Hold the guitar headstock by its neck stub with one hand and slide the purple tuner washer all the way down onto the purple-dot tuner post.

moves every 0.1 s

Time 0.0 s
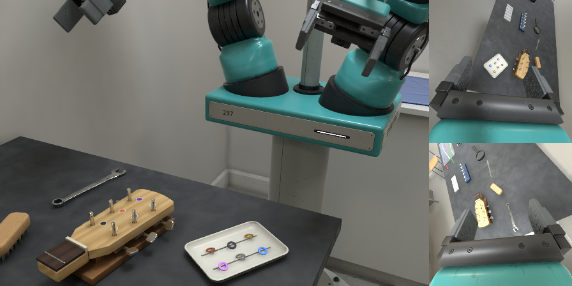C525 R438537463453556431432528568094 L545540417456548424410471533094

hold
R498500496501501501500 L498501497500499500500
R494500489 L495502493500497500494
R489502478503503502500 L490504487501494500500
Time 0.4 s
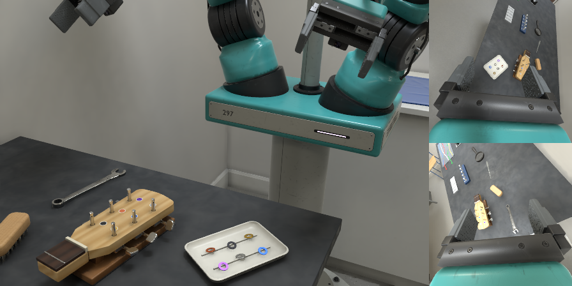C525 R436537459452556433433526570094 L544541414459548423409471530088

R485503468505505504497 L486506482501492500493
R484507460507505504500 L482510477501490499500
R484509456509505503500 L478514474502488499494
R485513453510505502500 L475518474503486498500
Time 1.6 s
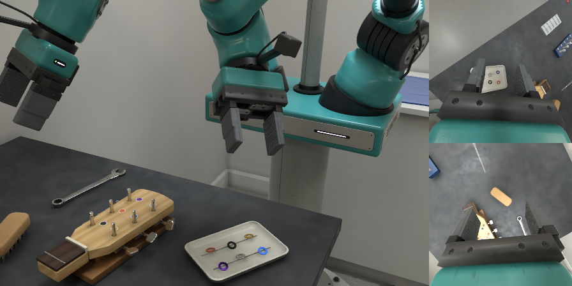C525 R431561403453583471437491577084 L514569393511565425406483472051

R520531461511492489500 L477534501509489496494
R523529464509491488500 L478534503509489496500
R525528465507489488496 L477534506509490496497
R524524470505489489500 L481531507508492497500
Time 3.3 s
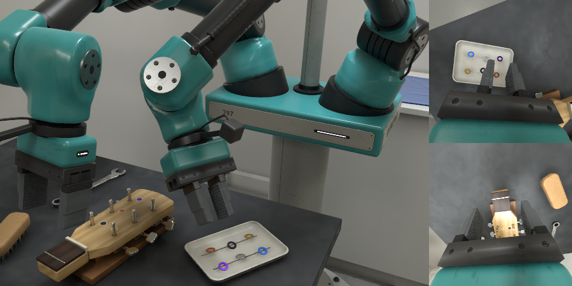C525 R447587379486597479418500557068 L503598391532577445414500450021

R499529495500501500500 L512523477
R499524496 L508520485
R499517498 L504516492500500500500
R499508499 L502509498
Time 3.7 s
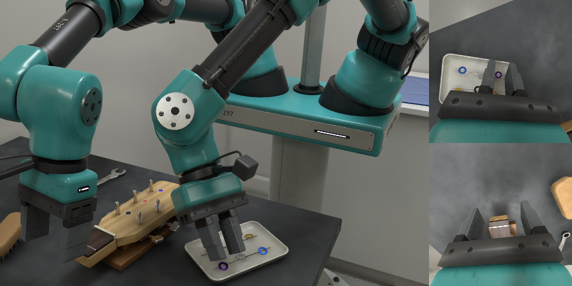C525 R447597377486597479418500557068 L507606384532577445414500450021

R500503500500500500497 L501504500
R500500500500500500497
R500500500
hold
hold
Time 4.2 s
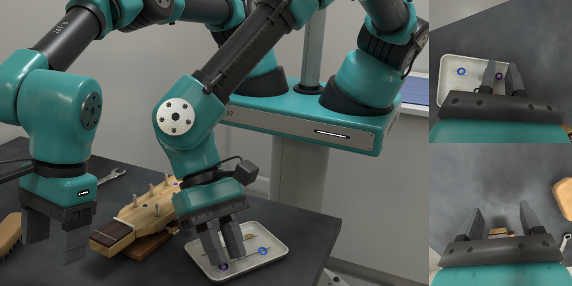C525 R447598377486597479418500557065 L507607384532577445414500450021

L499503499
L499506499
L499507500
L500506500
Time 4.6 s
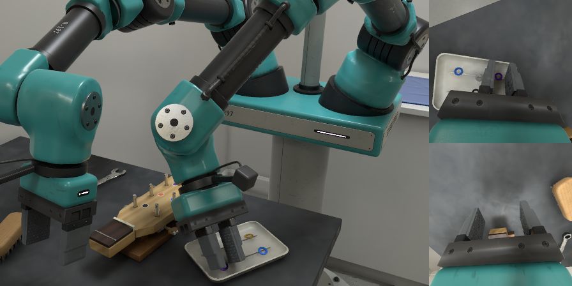C525 R447598377486597479418500557065 L506610384532577445414500450021

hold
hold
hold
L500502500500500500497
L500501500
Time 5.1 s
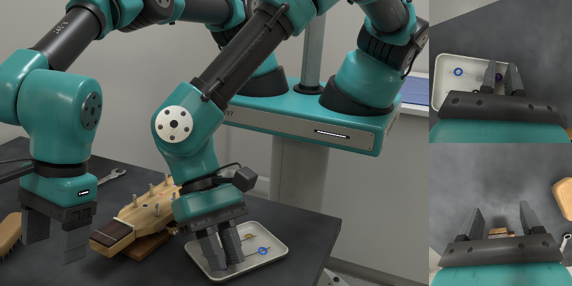C525 R447598377486597479418500557065 L507610384532577445414500450019

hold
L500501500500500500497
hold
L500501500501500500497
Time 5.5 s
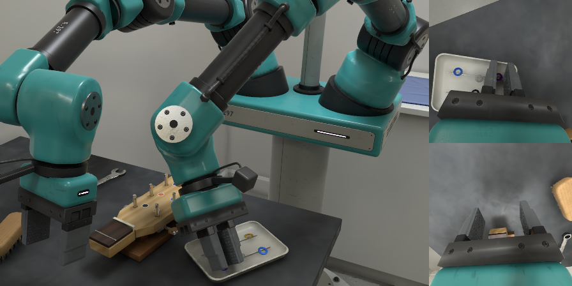C525 R447598377486597479418500557065 L506610384532577445414500450014

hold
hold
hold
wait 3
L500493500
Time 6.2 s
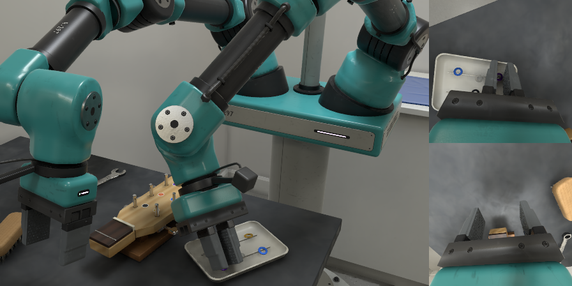C525 R447598377486597479418500557065 L506610384532578446414501450014

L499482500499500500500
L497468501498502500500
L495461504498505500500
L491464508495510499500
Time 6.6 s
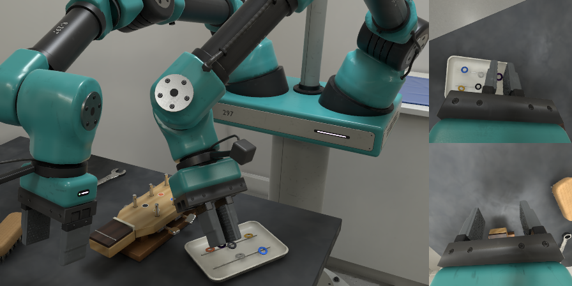C525 R447598377486597479418500557065 L505598385530576443412499453014

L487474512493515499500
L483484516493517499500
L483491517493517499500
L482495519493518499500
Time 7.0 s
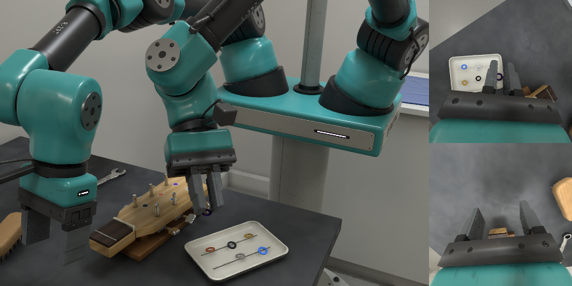C525 R447598377486597479418500557065 L499590391516569430403497475014

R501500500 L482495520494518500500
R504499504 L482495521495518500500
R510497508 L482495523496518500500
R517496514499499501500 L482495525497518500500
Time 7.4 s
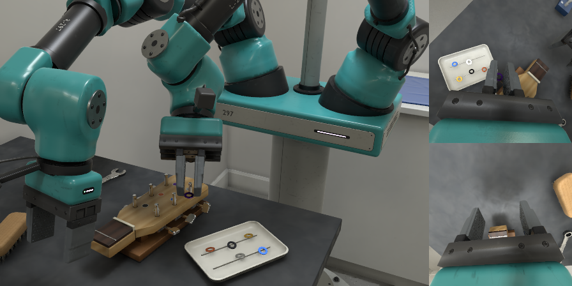C525 R449597378485597479418500557065 L491588400495563423400496503014

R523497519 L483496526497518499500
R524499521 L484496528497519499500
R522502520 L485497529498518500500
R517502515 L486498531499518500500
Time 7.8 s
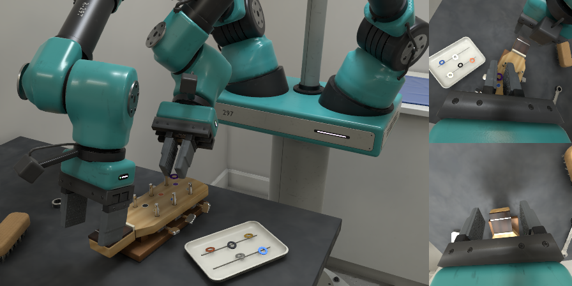C525 R458597386485596478418500557065 L485586411477560424404498527014

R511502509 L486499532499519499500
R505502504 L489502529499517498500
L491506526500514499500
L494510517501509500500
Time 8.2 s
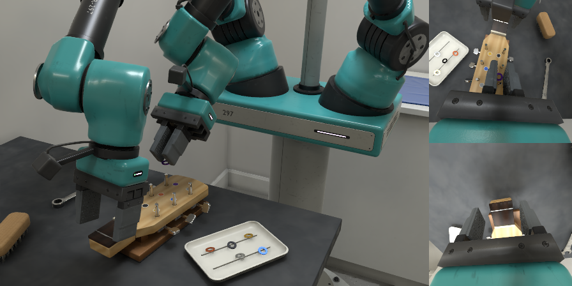C525 R462598389485596478418500557065 L480587424459560431414500551014

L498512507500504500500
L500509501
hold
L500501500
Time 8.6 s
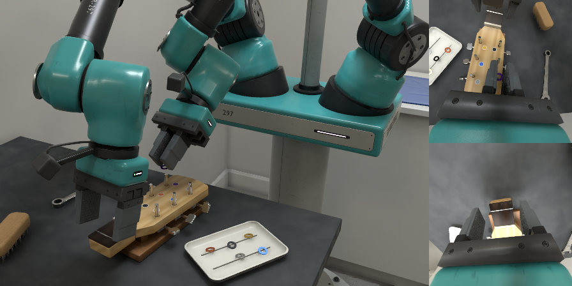C525 R462598389485596478418500557065 L479590427455560434417500556014

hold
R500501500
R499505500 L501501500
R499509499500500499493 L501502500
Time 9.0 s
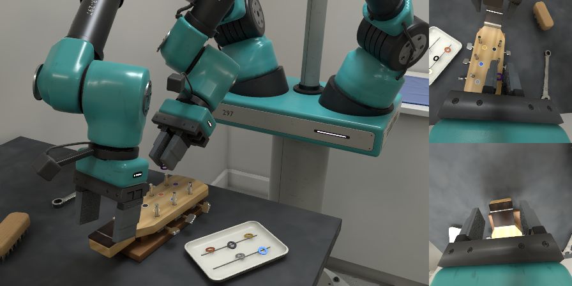C525 R462599389485596478418500557065 L479591427455560434417500556014

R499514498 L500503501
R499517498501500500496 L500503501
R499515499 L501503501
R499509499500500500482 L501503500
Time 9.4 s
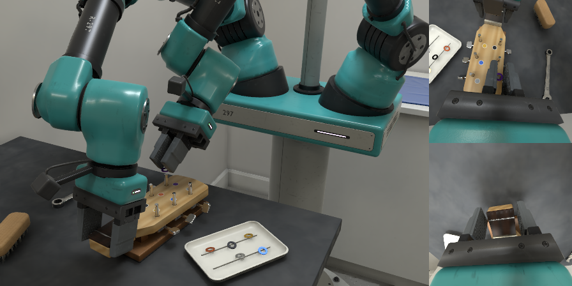C525 R461605388486597479418500557056 L479592428455560434417500556014

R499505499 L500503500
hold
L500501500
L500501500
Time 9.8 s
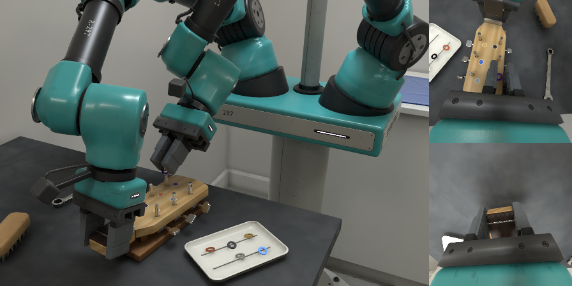C525 R461606388486597479418500557043 L479593428455560434417500556014

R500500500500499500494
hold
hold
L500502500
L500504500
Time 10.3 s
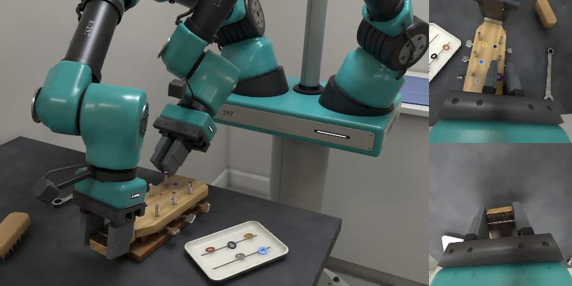C525 R461606388486597479417500556043 L479593428455560434417500556014

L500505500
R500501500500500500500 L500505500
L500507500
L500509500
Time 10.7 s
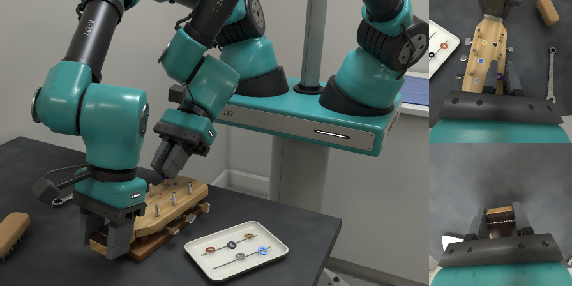C525 R461606388486597479417500556043 L479596428455560434417500556014

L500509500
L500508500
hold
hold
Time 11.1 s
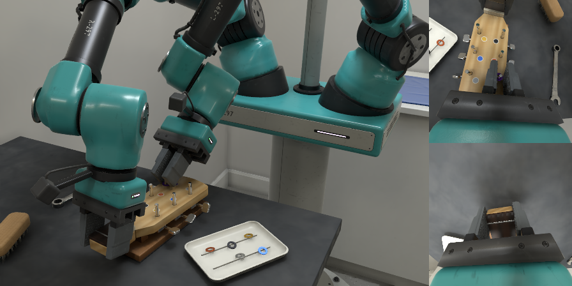C525 R461606388486597479417500556043 L479599427455560434417500556014

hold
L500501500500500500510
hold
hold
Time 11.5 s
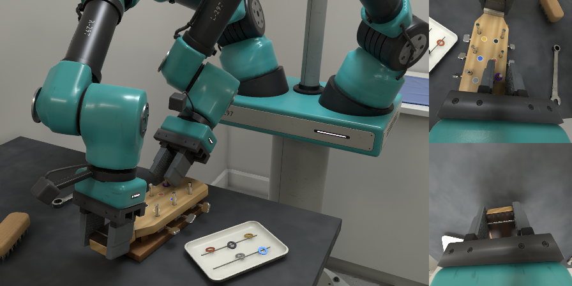C525 R461606388486597479417500556043 L479599428455560434417500556024

hold
R500500500500500500532 L500500500
L499493500
L500485500
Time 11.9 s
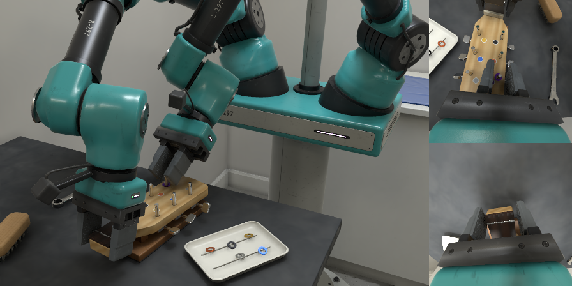C525 R461606388486597479417500556060 L479597428455560434417500556024

R500500500 L501476502
L503470504500500500531
L508469513
R500499500 L514470521500500500540
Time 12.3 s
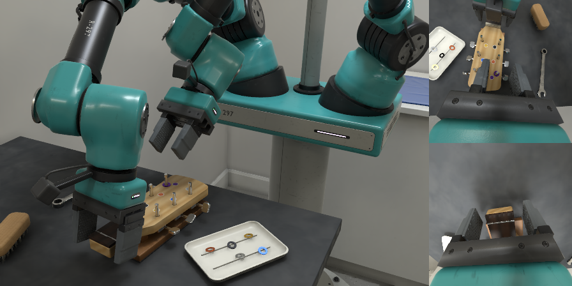C525 R461606388486597479417500556075 L482584432455560434417500556043

R501494501 L517474526500500499540
R502487503 L517478525500500499540
R503478505 L513485520500500500538
R504470506500500500510 L509491512
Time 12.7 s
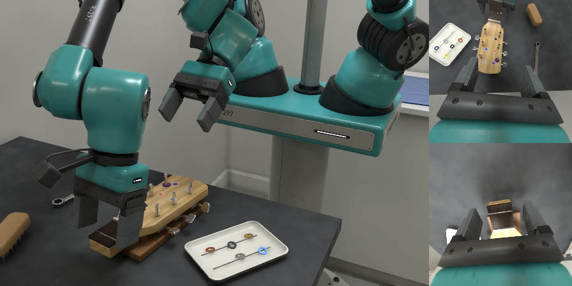C525 R462599390486597479417500556075 L488576441455560434417500556079

R504462506 L504495506
R504458505500500500513
R503462505
R503468503
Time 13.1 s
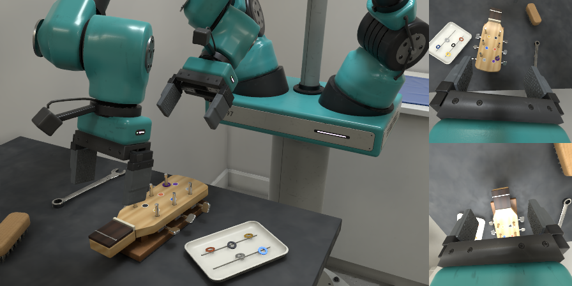C525 R464582392486597479417500556091 L489575442455560434417500556094

R502478502500500500503
R501486502
R500494501
hold
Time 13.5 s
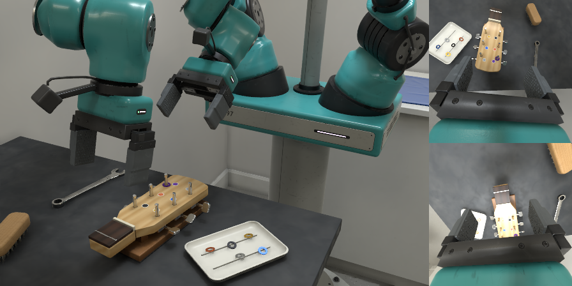C525 R464577393486597478417500556094 L489575442455560434417500556094

hold
hold
hold
hold
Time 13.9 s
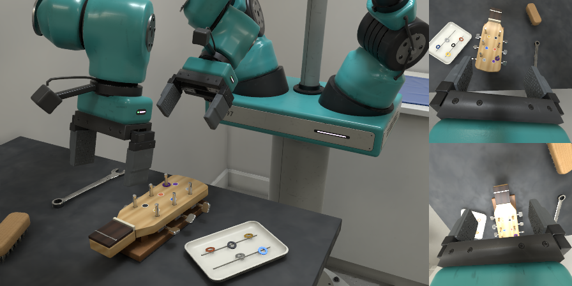C525 R464577393486597478417500556094 L489575442455560434417500556094

hold
hold
hold
hold
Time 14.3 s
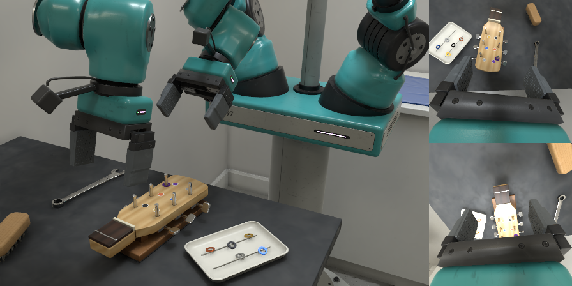C525 R464577393486597478417500556094 L489575442455560434417500556094

done
